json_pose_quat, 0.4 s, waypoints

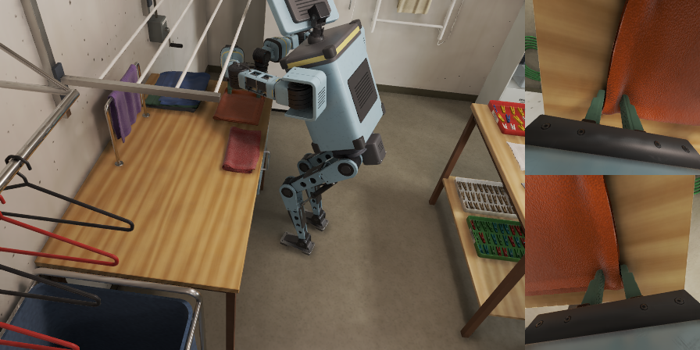R 427 -88 796, -5 12 -99, 37 -92 -13, 30. L 573 -33 796, -4 12 -99, -37 92 13, 28. Base. Camera -445 1593 1994, 32 -65 -69, -87 -48 6
{"right": {"position": [0.427, -0.088, 0.796], "rotation": [0.063, -0.980, -0.189, 0.014], "gripper": 0.030}, "left": {"position": [0.573, -0.033, 0.796], "rotation": [0.006, 0.192, -0.979, -0.065], "gripper": 0.028}, "base": [0.000, 0.000, 0.000]}

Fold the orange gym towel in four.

{"right": {"position": [0.427, -0.090, 0.793], "rotation": [0.060, -0.980, -0.189, 0.013], "gripper": 0.023}, "left": {"position": [0.574, -0.034, 0.794], "rotation": [0.010, 0.192, -0.979, -0.063], "gripper": 0.023}}
